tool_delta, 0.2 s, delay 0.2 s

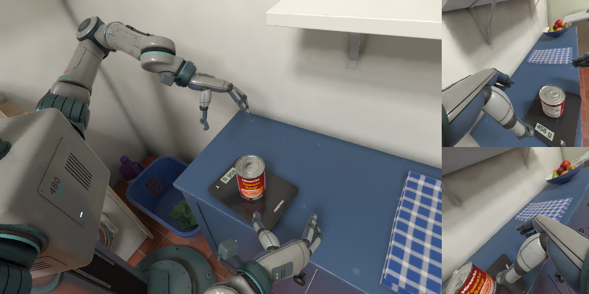R 63 471 226, 10 38 92, 99 2 -11, 93, tips 15 -10 122, 22 104 119, 3 105 123, -13 105 120, -28 102 98. L -44 386 470, 16 94 -31, -97 9 -21, 93, tips 15 10 122, 21 -103 119, 3 -106 123, -12 -105 120, -28 -101 99. Camera 600, -11 72 69, 99 15 0

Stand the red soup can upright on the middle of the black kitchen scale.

R500500500t500500500i500500500m500500500r500500500l500499500 L484503490500499500500t500500500i500501500m500501500r500500500l500501500
